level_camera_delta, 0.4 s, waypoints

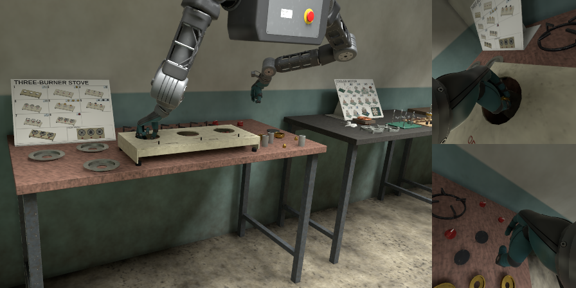R 226 314 1932, 0 100 -1, -25 1 97, 16, tips 17 25 106, 17 69 107, 6 43 75, -10 41 66. L -265 435 1522, -1 100 1, 99 1 -11, 7, tips 16 -34 124, 23 -55 124, 5 -57 124, -10 -40 60. Base. Camera 490, 2 27 96, 100 -6 0

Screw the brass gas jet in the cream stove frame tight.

R500500500500500500501t500500500i500500500m500500500r500500501 L500500499499591500493t501480493i499509497m500509496r500498496 B500500500
